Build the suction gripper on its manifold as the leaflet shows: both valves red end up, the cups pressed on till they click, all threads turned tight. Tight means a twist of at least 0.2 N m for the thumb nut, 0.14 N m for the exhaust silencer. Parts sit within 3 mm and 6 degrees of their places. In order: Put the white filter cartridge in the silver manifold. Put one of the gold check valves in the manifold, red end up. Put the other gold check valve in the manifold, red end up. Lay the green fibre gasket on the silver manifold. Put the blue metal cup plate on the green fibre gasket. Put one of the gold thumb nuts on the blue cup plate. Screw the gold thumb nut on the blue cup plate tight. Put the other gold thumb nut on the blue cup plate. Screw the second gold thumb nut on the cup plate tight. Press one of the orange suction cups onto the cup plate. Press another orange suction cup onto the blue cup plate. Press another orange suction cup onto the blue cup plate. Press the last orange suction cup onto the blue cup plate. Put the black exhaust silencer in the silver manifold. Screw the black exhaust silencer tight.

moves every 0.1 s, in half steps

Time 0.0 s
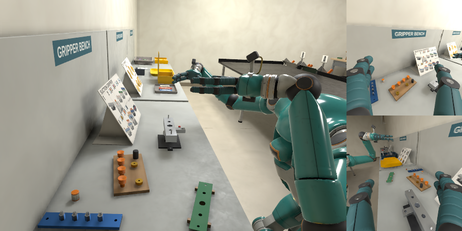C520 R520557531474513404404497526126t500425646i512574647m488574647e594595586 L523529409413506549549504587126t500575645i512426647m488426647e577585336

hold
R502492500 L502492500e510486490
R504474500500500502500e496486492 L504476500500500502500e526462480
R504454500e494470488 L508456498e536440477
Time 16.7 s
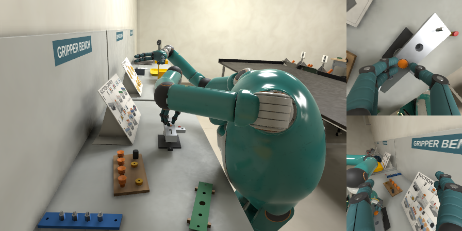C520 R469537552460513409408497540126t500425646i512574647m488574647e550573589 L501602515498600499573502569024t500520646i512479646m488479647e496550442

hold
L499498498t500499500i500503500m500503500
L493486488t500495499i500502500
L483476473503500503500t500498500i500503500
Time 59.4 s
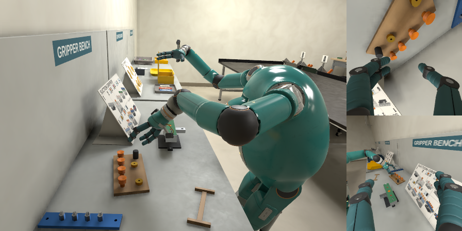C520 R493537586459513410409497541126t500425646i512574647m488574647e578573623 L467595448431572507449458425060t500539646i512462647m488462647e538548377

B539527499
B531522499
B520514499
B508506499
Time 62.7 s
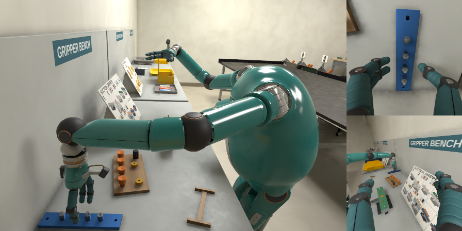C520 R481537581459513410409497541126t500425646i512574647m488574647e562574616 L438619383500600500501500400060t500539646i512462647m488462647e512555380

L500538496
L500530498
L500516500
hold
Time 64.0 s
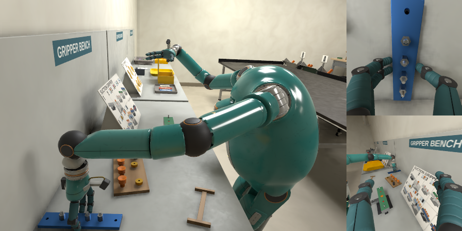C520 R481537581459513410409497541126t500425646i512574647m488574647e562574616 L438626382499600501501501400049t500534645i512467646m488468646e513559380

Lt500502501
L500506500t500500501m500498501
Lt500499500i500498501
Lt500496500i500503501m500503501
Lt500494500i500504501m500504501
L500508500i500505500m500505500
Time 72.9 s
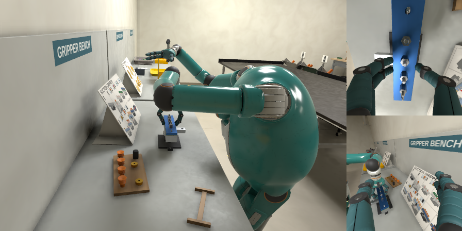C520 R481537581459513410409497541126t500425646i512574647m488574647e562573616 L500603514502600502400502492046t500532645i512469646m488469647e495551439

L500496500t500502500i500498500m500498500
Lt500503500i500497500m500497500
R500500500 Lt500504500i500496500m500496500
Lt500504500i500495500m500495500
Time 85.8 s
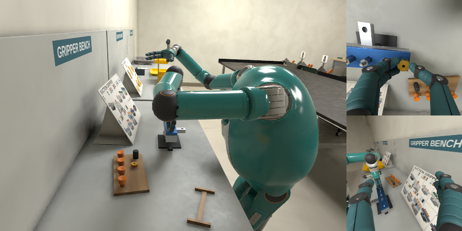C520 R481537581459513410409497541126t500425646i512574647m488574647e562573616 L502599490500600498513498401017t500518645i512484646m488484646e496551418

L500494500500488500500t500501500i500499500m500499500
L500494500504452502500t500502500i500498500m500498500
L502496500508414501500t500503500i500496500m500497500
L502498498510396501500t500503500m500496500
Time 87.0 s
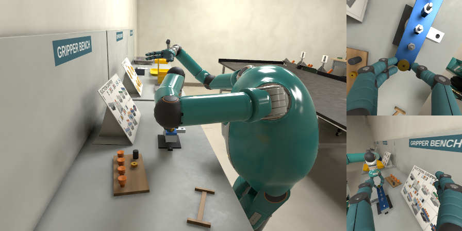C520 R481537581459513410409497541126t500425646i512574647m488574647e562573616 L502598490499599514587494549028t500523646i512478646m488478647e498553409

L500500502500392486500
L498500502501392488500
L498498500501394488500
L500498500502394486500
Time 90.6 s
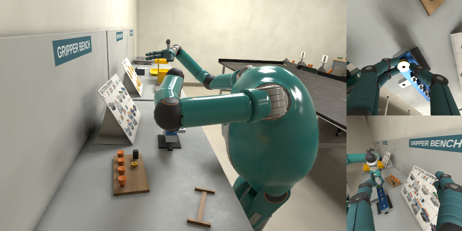C520 R481537581459513410409497541126t500425646i512574647m488574647e562574616 L502599490499599514422491562018t500518645i512484645m488484646e498555409

L502498500500608514500t500493498i500501500m500502500
L502500500500606514500t500492497
L502500500500606514500t500491496i500502499m500503499
L502498500500608514500t500490496i500503499m500504499
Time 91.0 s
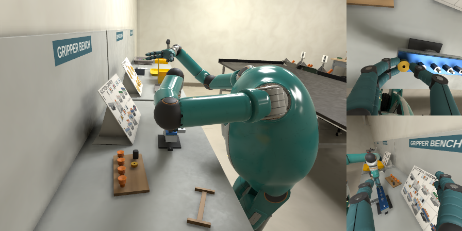C520 R481537581459513410409497541126t500425646i512574647m488574647e562573616 L502599490500599514491486599018t500518645i512483646m488483646e498554409

L502498500500608514500
L502498498500606514500i500504499
L502498498500606514500
L500500498500608514500
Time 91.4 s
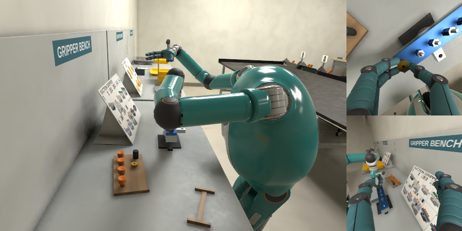C520 R481537581459513410409497541126t500425646i512574647m488574647e562574616 L502599490499599514565490575018t500518645i512483646m488483646e498554409

L500500498500608514500
L500498498500606514500
L500498498500606514500
L500500498500606514500
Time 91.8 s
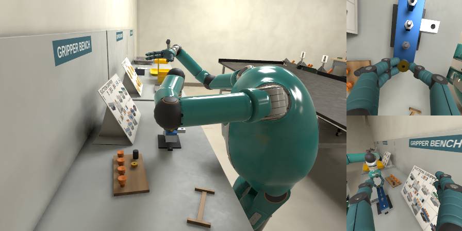C520 R481537581459513410409497541126t500425646i512574647m488574647e562574616 L502599490499599514600500506018t500517645i512483646m488483646e498554409

L498500498500608514500t500493498
L498500498499608512500t500492497m500506498
L498500500497606512500i500505498
L498500500500606514500
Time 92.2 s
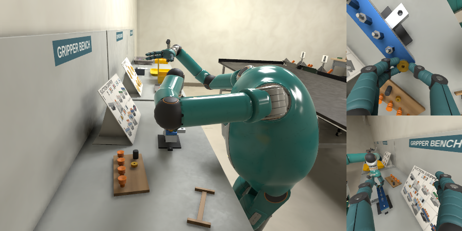C520 R481537581459513410409497541126t500425646i512574647m488574647e562573616 L502599489500599514574509433017t500517645i512483646m488483646e498554408

L498498500500608514500t500496499i500503499m500503499
L498498500500600514500t500495499i500504499m500504499
L500500502499562508500t500496499i500503499
L500500502500524504500
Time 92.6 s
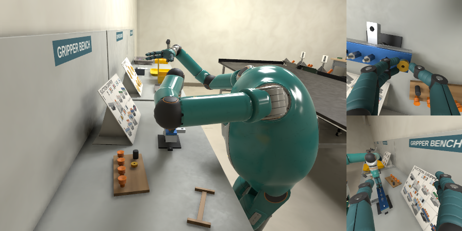C520 R481537581459513410409497541126t500425646i512574647m488574647e562573616 L502599489499599513516513402018t500517645i512482646m488483646e498553408

Lt500494498i500504498
Lt500493497i500505498m500505498
Lt500494498i500504499m500504499
L500496502500496498500t500498500i500501500m500501500
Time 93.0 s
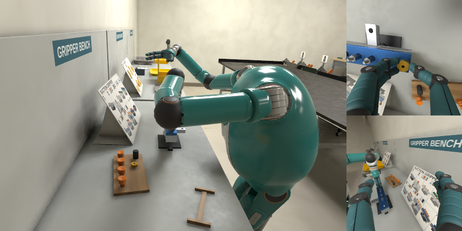C520 R481537581459513410409497541126t500425646i512574647m488574647e562574616 L502599489499599514514514402018t500517645i512482646m488483647e498553408

L500494502502488498500t500501500i500499500m500499500
L502494502501452494500t500502500i500498500m500498500e500490498
L502496500501414490500t500503500i500496500m500496500
L500496500500396486500t500503500i500496500m500496500
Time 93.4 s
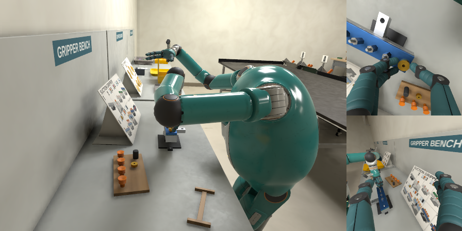C520 R481537581459513410409497541126t500425646i512574647m488574647e562573616 L502598490499599514555512417024t500521645i512480646m488480647e498552408

L500498500502392486500
L500500500500392486500t500502500i500499500
L500500500500392486500i500499500
L500500502500392486500t500501500
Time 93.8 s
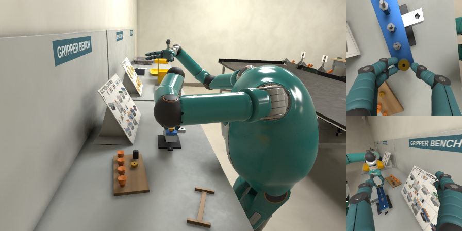C520 R481537581459513410409497541126t500425646i512574647m488574647e562574616 L502598490500599514598503483028t500523645i512478646m488478647e498552408

L500500502501392488500t500501500
L500500502501392488500
L500500502502392486500
L500500500502392486500
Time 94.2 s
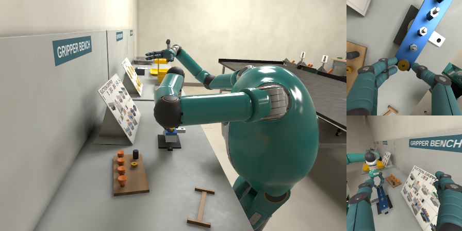C520 R481537581459513410409497541126t500425646i512574647m488574647e562574616 L502598490500599514580492559029t500524645i512478646m488478647e498553409

L500500500500392486500
L500500500501392488500e500494500
L498500502501392488500
L498498500502392486500
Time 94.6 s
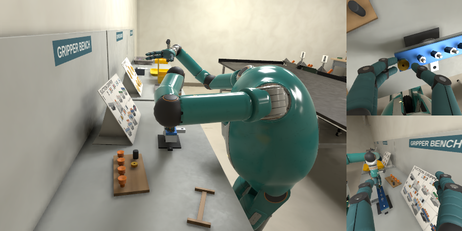C520 R481537581459513410409497541126t500425646i512574647m488574647e562573616 L502598490499599514513487598029t500524645i512478646m488478647e498552409

L498500500502392486500
L500500500500392486500
L500500500500392486500
L500500500500392486500
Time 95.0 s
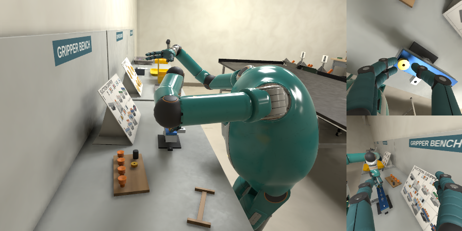C520 R481537581459513410409497541126t500425646i512574647m488574647e562573616 L502598490499599514437489577029t500524645i512478646m488478647e498553409

L498500498500394486500
L498502498501394488500
L500502498501392488500e502496496
L502504500502392486500
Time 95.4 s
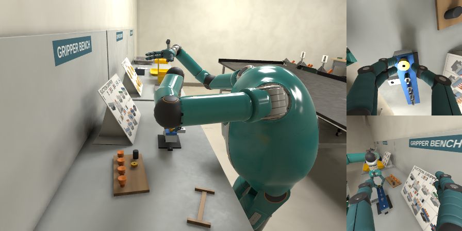C520 R481537581459513410409497541126t500425646i512574647m488574647e562573616 L502598490499599514400498508029t500524645i512478646m488478647e498553409

L500502500502392486500
L500504498500392486500
L500502498500392486500
L502502500502392486500
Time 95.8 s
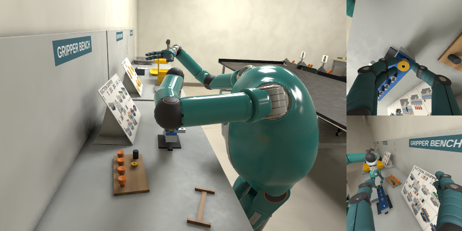C520 R481537581459513410409497541126t500425646i512574647m488574647e562573616 L502599490499599514426509434029t500524645i512478646m488478647e498554408

L502502500501400488500
L500502500501436492500
hold
hold
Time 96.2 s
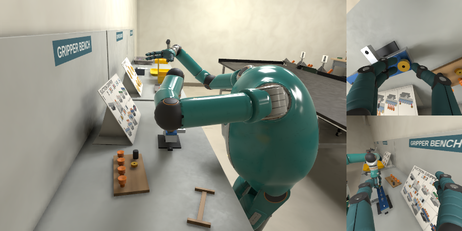C520 R481537581459513410409497541126t500425646i512574647m488574647e562573616 L502599490499599514456512411029t500524645i512478646m488478647e498555408

hold
L500500500500502500500t500495500i500504500m500505500
L502500500498504500500
L500500500498506500500t500495500m500505500
L500500500500514502500t500496500i500504500m500504500
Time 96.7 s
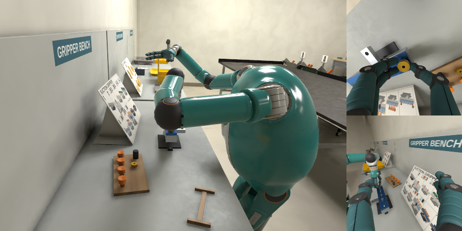C520 R481537581459513410409497541126t500425646i512574647m488574647e562573616 L502599490499599513454512412021t500520646i512481646m488482647e498554409

L500500500501550506500t500498499i500501500m500502499
L500500500499586512500t500495498i500502499m500504498
L500500500498604514500
L500500502498608514500t500494498i500503499m500505499
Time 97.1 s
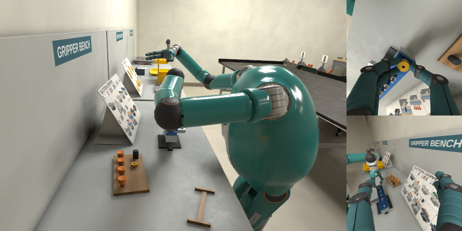C520 R481537581459513410409497541126t500425646i512574647m488574647e562573616 L502599490499599514415506448019t500518645i512483646m488483646e498554408

L500500502497608512500t500493498m500505499
L500500500497606512500i500503500e498490500
L500500500500606514500
L502500500500608514500
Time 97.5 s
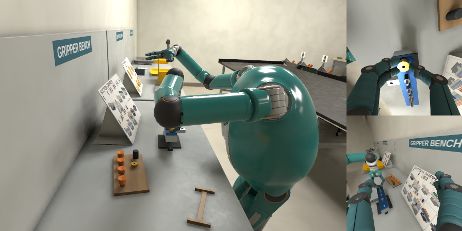C520 R481537581459513410409497541126t500425646i512574647m488574647e562574616 L502599490499599513403496525018t500518646i512483646m488484646e498553409

L502500500500608514500
L502500500498608514500
L502500500498608514500
L502500500497608512500
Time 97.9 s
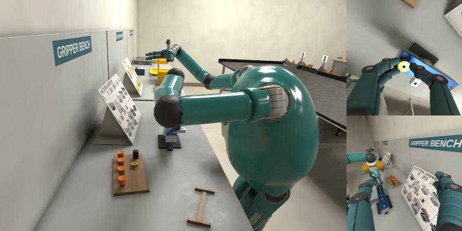C520 R481537581459513410409497541126t500425646i512574647m488574647e562573616 L502599490499599513451488587018t500519646i512484646m488484646e498553409

L502500500499606512500t500490496i500503499m500504499
L502500500500606514500t500489496m500505499
L502500500500608514500i500504499
L502498500499608512500
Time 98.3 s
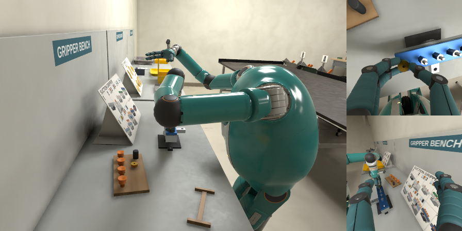C520 R481537581459513410409497541126t500425646i512574647m488574647e562573616 L502599490499599513529488595017t500518646i512484646m488484646e498553409

L502500498499608512500
L502500498500608514500i500505498m500506498
L502500498500606514500
L500500498499606512500
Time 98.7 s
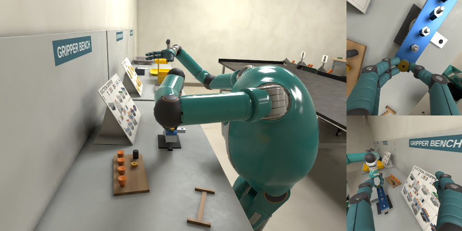C520 R481537581459513410409497541126t500425646i512574647m488574647e562573616 L502599490499599513589495545017t500517645i512483646m488484646e498553409

L500500498499608512500
L500500498500608514500
L500500498500606514500
L500500498498606514500t500493497i500505498m500505499
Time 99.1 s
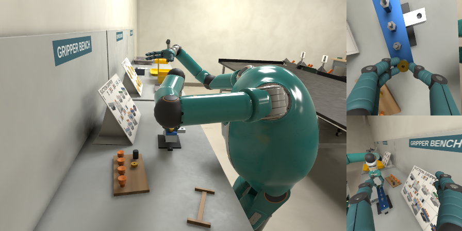C520 R481537581459513410409497541126t500425646i512574647m488574647e562573616 L502599490499599514595505468017t500517645i512483646m488484646e498553408

L498500498497608512500t500495498i500504498m500504499
L498498500499608512500
L498498500499608512500t500495498i500505498m500506498
L498500500499600512500
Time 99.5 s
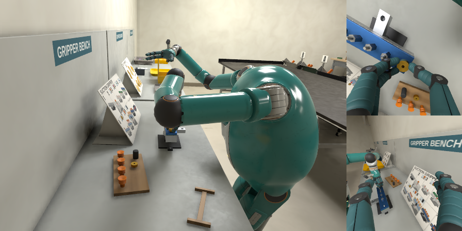C520 R481537581459513410409497541126t500425646i512574647m488574647e562573616 L502599489500599513542512410017t500517645i512483646m488483647e498552408

L500500500501564508500
hold
L500500500500504502500
hold
